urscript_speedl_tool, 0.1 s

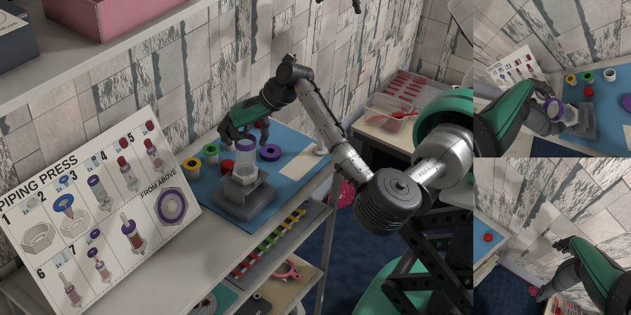R 273 727 1476, 0 100 0, -81 0 59, 96, tips 15 -12 123, 21 106 124, 4 106 125, -13 107 122, -28 104 102. L 16 853 1046, 1 100 1, 99 -1 -15, 60, tips 15 -9 124, 24 -84 126, 7 -84 126, -10 -41 64, -22 -40 57. Camera 1051, 0 66 76, 100 1 0

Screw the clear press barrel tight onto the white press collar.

speedl(in_tool([-0.001, 0.000, 0.000, 0.00, 0.00, 0.00]), a=5) # right
rq_move(0) # right
set_thumb([0.000, 0.000, 0.000]) # right
set_index([0.000, 0.000, 0.000]) # right
set_middle([0.000, 0.000, 0.000]) # right
set_ring([0.000, 0.000, 0.000]) # right
set_little([0.000, 0.000, 0.000]) # right
speedl(in_tool([-0.002, -0.006, -0.004, -0.07, -0.02, -2.17]), a=5) # left
rq_move(97) # left
set_thumb([0.000, 0.000, 0.000]) # left
set_index([0.000, 0.000, 0.000]) # left
set_middle([0.000, 0.000, 0.000]) # left
set_ring([0.000, 0.000, 0.000]) # left
set_little([0.006, 0.001, 0.011]) # left
